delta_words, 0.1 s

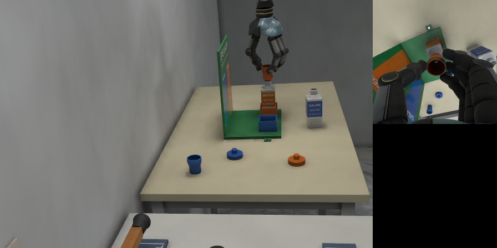R 244 459 1699, 0 100 0, 83 0 -56, 38, tips 0 -29 175, 30 24 177, 0 33 179, -30 24 177. Base. Camera 1465, -4 36 93, 99 10 0

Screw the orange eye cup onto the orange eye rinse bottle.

R down 8 near 1 close 15t500507498i500500500m500488497r500500500 B500500500
